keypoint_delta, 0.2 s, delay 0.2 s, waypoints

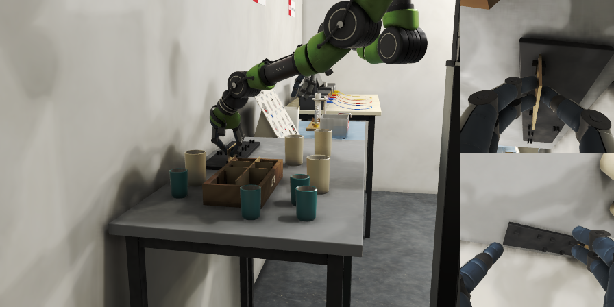R 240 163 1724, -40 91 -13, 22 -4 -98, 77, tips 0 -48 146, 12 47 147, -12 46 147. L -8 300 1432, 10 91 39, -97 0 25, 0, tips 0 10 146, 12 -8 147, -12 -7 147. Base. Camera 355, 0 21 98, 100 2 0

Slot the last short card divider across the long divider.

R499500500501500506502500497t500500500i500500500m500500500 L500496500504500499496500501t500491496i500506497m500506497 B500500500
